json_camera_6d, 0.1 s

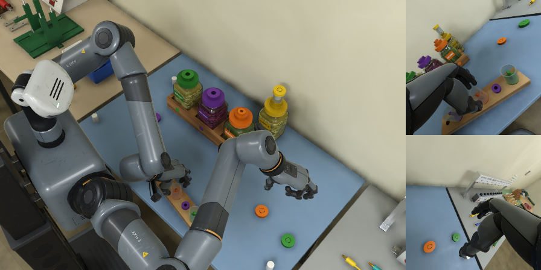R 225 144 1084, -2 60 80, 99 14 -7, 85, tips 17 -4 124, 28 97 125, 6 98 124, -13 40 66. L -86 164 1272, -1 59 81, -81 47 -35, 40, tips 17 -19 123, 26 -76 125, 6 -76 124, -13 -40 67. Base. Camera 1207, 1 -59 -81
{"right": {"position": [0.225, 0.144, 1.084], "rotation": [0.152, -0.790, 0.595, 0.988, 0.136, -0.072], "gripper": 0.085, "thumb": [0.017, -0.004, 0.124], "index": [0.028, 0.097, 0.125], "middle": [0.006, 0.098, 0.124], "ring": [-0.013, 0.040, 0.066]}, "left": {"position": [-0.086, 0.164, 1.272], "rotation": [0.589, 0.653, -0.475, -0.808, 0.471, -0.354], "gripper": 0.040, "thumb": [0.017, -0.019, 0.123], "index": [0.026, -0.076, 0.125], "middle": [0.006, -0.076, 0.124], "ring": [-0.013, -0.040, 0.067]}, "base": [0.000, 0.000, 0.000]}

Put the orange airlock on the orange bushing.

{"right": {"position": [0.225, 0.144, 1.084], "rotation": [0.152, -0.789, 0.595, 0.988, 0.136, -0.072], "gripper": 0.085, "thumb": [0.017, -0.004, 0.124], "index": [0.028, 0.097, 0.125], "middle": [0.006, 0.098, 0.124], "ring": [-0.013, 0.040, 0.066]}, "left": {"position": [-0.084, 0.169, 1.282], "rotation": [0.589, 0.653, -0.476, -0.808, 0.471, -0.354], "gripper": 0.033, "thumb": [0.017, -0.022, 0.124], "index": [0.026, -0.072, 0.125], "middle": [0.006, -0.072, 0.125], "ring": [-0.013, -0.041, 0.067]}, "base": [0.000, 0.000, 0.000]}
